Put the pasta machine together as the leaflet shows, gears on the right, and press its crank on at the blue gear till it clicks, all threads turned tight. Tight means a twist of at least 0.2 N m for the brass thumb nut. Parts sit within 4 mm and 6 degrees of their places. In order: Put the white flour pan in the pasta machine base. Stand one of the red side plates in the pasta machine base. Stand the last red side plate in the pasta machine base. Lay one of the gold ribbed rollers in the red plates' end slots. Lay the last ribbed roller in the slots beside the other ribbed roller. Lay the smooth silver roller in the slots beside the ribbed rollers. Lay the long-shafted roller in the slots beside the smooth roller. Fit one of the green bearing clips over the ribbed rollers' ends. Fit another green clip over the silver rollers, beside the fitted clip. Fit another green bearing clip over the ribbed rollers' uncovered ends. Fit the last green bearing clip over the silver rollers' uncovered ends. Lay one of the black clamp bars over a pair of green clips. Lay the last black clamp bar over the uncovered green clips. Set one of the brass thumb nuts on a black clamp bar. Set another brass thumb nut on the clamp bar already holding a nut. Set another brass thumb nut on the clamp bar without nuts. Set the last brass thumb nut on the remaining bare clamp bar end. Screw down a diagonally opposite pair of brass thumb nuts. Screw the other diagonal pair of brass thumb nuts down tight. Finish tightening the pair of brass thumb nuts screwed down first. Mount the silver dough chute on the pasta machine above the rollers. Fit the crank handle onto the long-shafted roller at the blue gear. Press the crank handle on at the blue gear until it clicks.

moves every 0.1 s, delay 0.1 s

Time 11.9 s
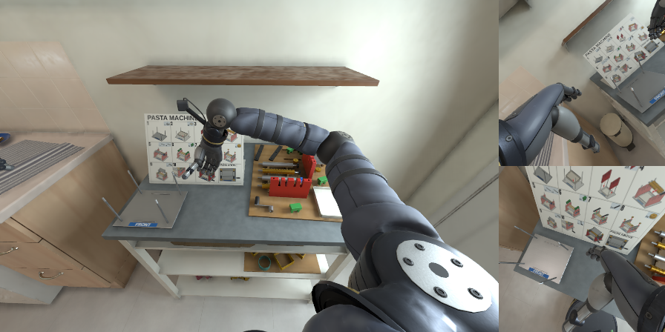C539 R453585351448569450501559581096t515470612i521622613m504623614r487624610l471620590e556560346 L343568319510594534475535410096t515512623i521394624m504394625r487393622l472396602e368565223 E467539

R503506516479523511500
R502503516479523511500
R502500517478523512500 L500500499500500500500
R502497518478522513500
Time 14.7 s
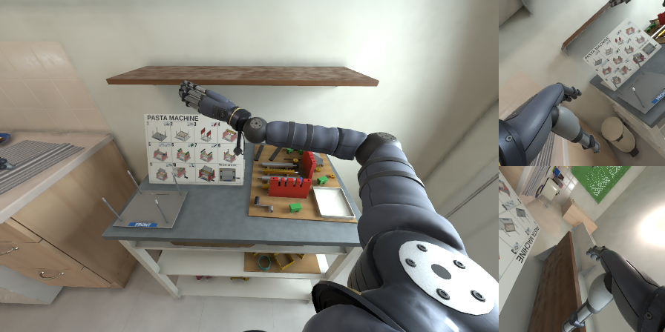C539 R463540395470488595411467468096t515470613i521623613m504624615r487624610l471620590e577556340 L342568321511593536473538412096t515512623i521394624m504394625r487393622l472396602e368565225 E467539

R507501494474506520500
R507504492473506519500
R507509490473506518500
R508513488473507518500
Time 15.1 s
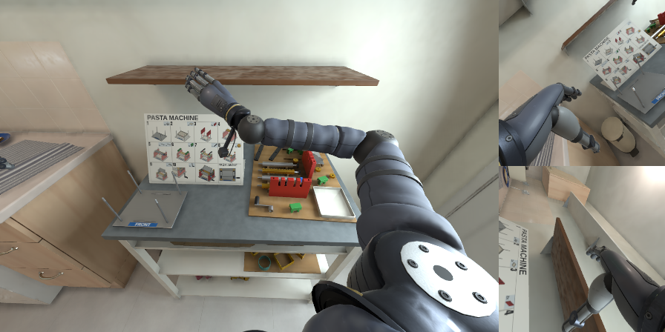C539 R466540393478519596425434496096t515470613i521623613m504624615r487624610l471620590e575556341 L342568321511593536473538412096t515512623i521394624m504394625r487393622l472396602e368565225 E467539

R509517486472508516500
R510521485472509515500e495501502
R513525484472510514500e496501501
R513524485475510512500e500502500
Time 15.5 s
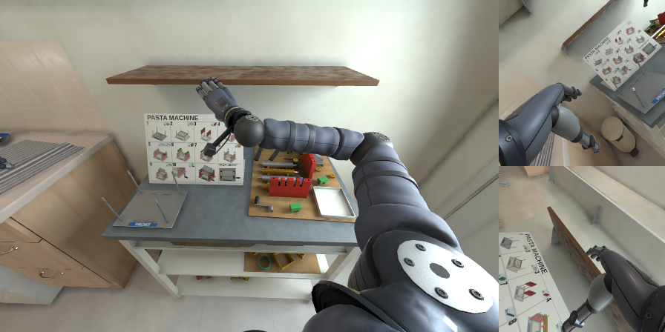C539 R470549387480552583446423534096t515470613i521623613m504624615r487624610l471620590e573557341 L342568321511593536473538412096t515512623i521394624m504394625r487393622l472396602e368565225 E467539

R508514491485506506500
hold
R500501500
L500500501
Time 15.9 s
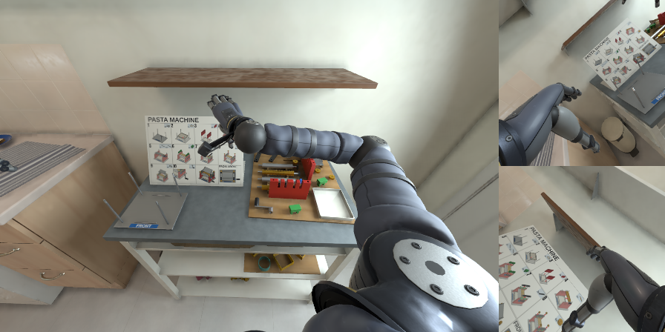C539 R474559382480568571458429557096t515470613i521623613m504624615r487624610l471620590e573559341 L342570321511593536473538412096t515512623i521394624m504394625r487393622l472396602e368566225 E467539

hold
hold
R500499500
hold
R500499500
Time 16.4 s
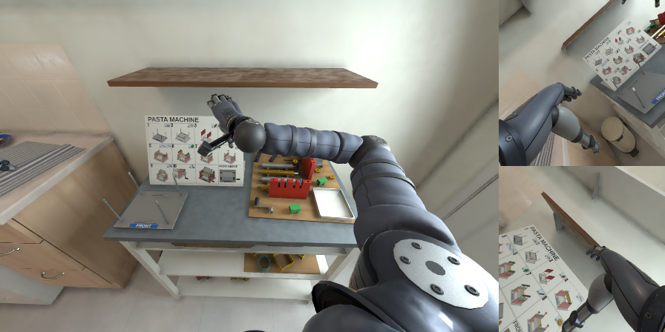C539 R473558382480568571458429556096t515470613i521623613m504624615r487624610l471620590e573559341 L342570321511593536473538412096t515512623i521394624m504394625r487393622l472396602e368566225 E467539

hold
hold
R510515493488507505500
R521530486477514509500
R528537483474517510500
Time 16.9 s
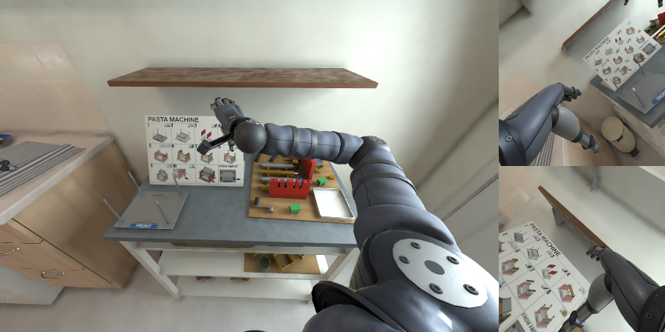C539 R476563380482575564465435567096t515470613i521623613m504624615r487624610l471620590e573560341 L342570321511593536473538412096t515512623i521394624m504394625r487393622l472396602e369566225 E467539

R532539484474520509500
R536540487475522508500e510506494
R540540489476524506500e513502493
R543539490478526505500
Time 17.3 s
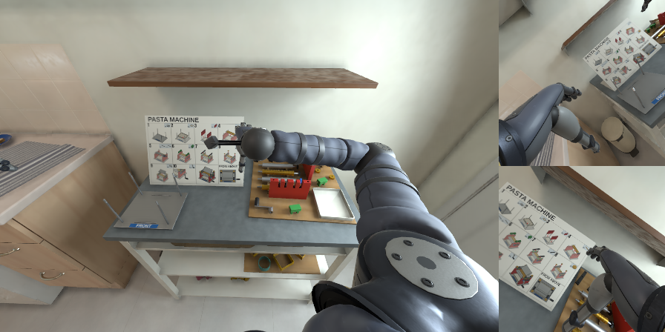C539 R491580373485592537497462593096t515470613i521623613m504624615r487624610l471620590e577563339 L342570321511593536473538412096t515512623i521394624m504394625r487393622l472396602e369566225 E467539

R546538491480528504500
R549537492482529503500
R550535493484529502500
R548531493486528502500
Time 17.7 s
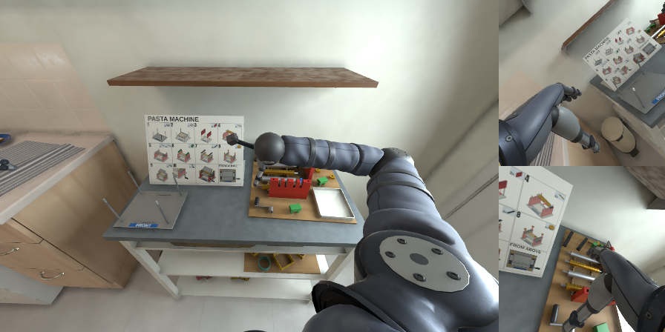C539 R511597368489598515539491592096t515470613i521623613m504624615r487624610l471620590e585564334 L342569321511593536473538412096t515512623i521394624m504394625r487393622l472396602e369566225 E467539

R544526494489526501500
R537521495492522500500
R532516495494518499500
R530514496495517499500
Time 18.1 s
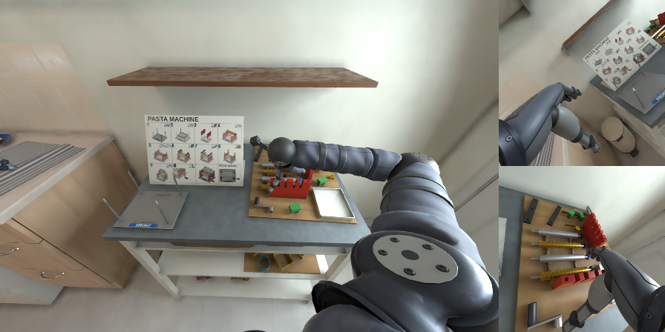C539 R531608365491600503571505570096t515470613i521623613m504624615r487624610l471620590e595563327 L342569321511593536473538412096t515512623i521394624m504394625r487393622l472396602e368566225 E467539

R530514496496517499500
R531513495496517499500
R531512495497517499500
R531510495498517499500
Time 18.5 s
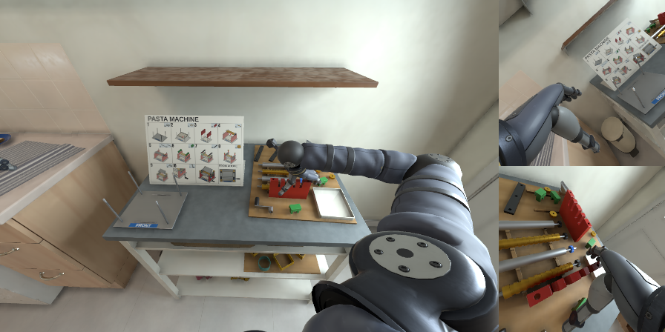C539 R543613363492600500585507552096t515470613i521623613m504624615r487624610l471620590e599561323 L342569321511593536473538412096t515512623i521394624m504394625r487393622l472396602e368566225 E467539

R531510494498517498500
R531509494498517498500
R531508494498517498500
R532507494499516497500
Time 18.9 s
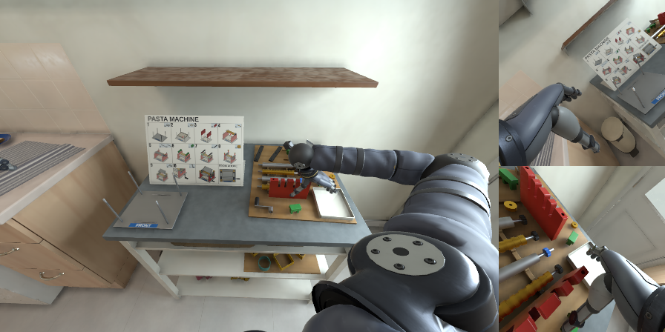C539 R556618360493600499596507528096t515470613i521623613m504624615r487624610l471620590e605557318 L342569321511593536473538412096t515512623i521394624m504394625r487393622l472396602e369566225 E467539

R532506494500516497500
R532505493500516497500
R531504493500516497500
R525503494500513497500
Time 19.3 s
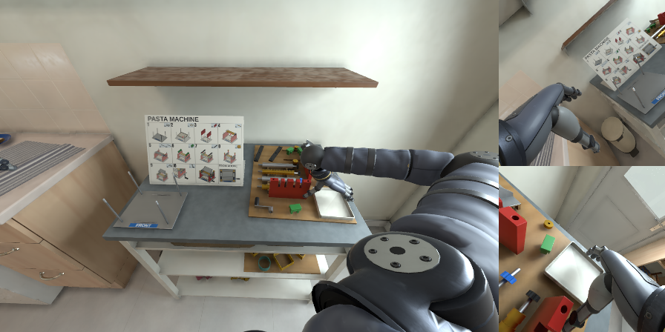C539 R570620358497600500600503503096t515470613i521623613m504624615r487624610l471620590e609553313 L342569321511593536473538412096t515512623i521394624m504394625r487393622l472396602e368566225 E467539

R518502496500509498500
R510501498500505499500
hold
hold
